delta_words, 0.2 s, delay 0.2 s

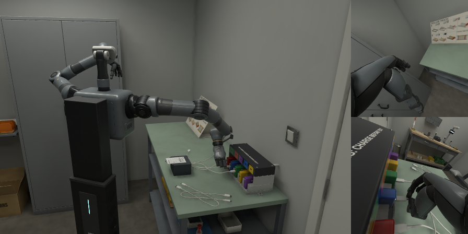R 304 756 1387, 25 97 -4, -21 1 -98, 0, tips 13 39 107, 24 50 110, 6 45 63, -14 42 57. L -429 283 1861, 0 100 0, -31 0 -95, 96, tips 17 13 122, 29 -106 123, 6 -107 125, -18 -107 121. Base. Camera 1668, 0 30 95, 100 -1 0

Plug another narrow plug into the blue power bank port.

R right 16 away 6 tipaway 3 ccw 1 tipright 1t507514492i499485489m500500500r500499500 L right 2 tipaway 0 B500500500
